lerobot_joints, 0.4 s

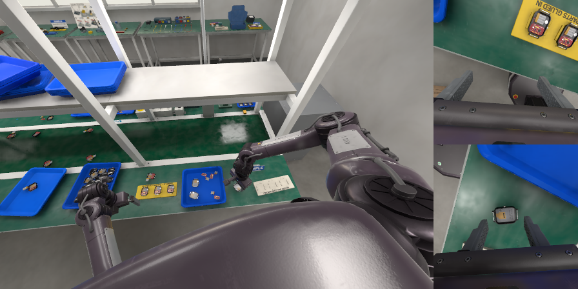R joints 62 49 -113 96 -47 -22 27, 353 -239 52, 0 0 -100, 96 27 0, 60. L joints -3 -1 18 96 -10 -92 -8, 420 322 107, 0 0 -100, 0 -100 0, 110. Torso joints 874. Base. Camera 123 -26 825, 55 -21 -81, -35 -94 0
{"right_j1.pos": 62.4, "right_j2.pos": 49.0, "right_j3.pos": -113.2, "right_j4.pos": 96.1, "right_j5.pos": -47.0, "right_j6.pos": -22.0, "right_j7.pos": 26.6, "right_grip.pos": 54, "left_j1.pos": -3.4, "left_j2.pos": -1.5, "left_j3.pos": 18.0, "left_j4.pos": 95.8, "left_j5.pos": -10.4, "left_j6.pos": -92.0, "left_j7.pos": -7.7, "left_grip.pos": 100, "t1.pos": 873.8, "forward.pos": 0.0, "left.pos": 0.0, "turn_left.pos": 0.0}

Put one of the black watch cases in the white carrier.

{"right_j1.pos": 59.1, "right_j2.pos": 46.3, "right_j3.pos": -113.9, "right_j4.pos": 90.7, "right_j5.pos": -42.9, "right_j6.pos": -21.3, "right_j7.pos": 23.7, "right_grip.pos": 54, "left_j1.pos": -3.4, "left_j2.pos": -1.4, "left_j3.pos": 17.9, "left_j4.pos": 95.7, "left_j5.pos": -10.4, "left_j6.pos": -92.0, "left_j7.pos": -7.6, "left_grip.pos": 100, "t1.pos": 873.8, "forward.pos": 0.0, "left.pos": 0.1, "turn_left.pos": 0.0}
